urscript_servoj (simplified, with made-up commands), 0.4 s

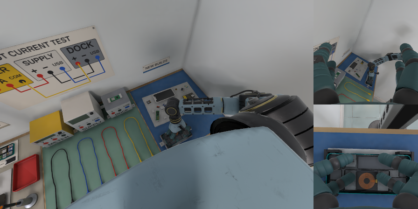R joints 13 52 -59 108 61 -90 -44, 207 -231 31, -49 -2 -87, -4 100 0, 35, tips 19 -25 110, 19 25 110, -19 26 110, -19 -25 110. L joints 42 52 18 93 -51 94 -99, 427 312 651, 25 -96 -7, -88 -26 40, 112, tips 19 66 131, 19 -66 131, -19 -66 131, -19 66 131. Torso joints 899. Base. Head -28 60. Camera 111 -31 720, 44 -24 -87, -48 -88 0
right: servoj([0.2309, 0.9123, -1.0339, 1.8870, 1.0598, -1.5720, -0.7620])
right: rq_move(176)
right: set_thumb([0.019, -0.025, 0.110])
right: set_index([0.019, 0.025, 0.110])
right: set_middle([-0.019, 0.026, 0.110])
right: set_ring([-0.019, -0.025, 0.110])
left: servoj([0.7352, 0.9062, 0.3165, 1.6285, -0.8903, 1.6397, -1.7281])
left: rq_move(0)
left: set_thumb([0.019, 0.066, 0.131])
left: set_index([0.019, -0.066, 0.131])
left: set_middle([-0.019, -0.066, 0.131])
left: set_ring([-0.019, 0.066, 0.131])
set_torso([0.899])
set_base([0.000, 0.000, 0.0000])
set_head([-0.4966, 1.0489])

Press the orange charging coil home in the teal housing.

right: servoj([0.2338, 0.9311, -1.0237, 1.9238, 1.0747, -1.5896, -0.7469])
right: set_thumb([0.019, -0.026, 0.110])
right: set_index([0.019, 0.026, 0.110])
right: set_ring([-0.019, -0.026, 0.109])
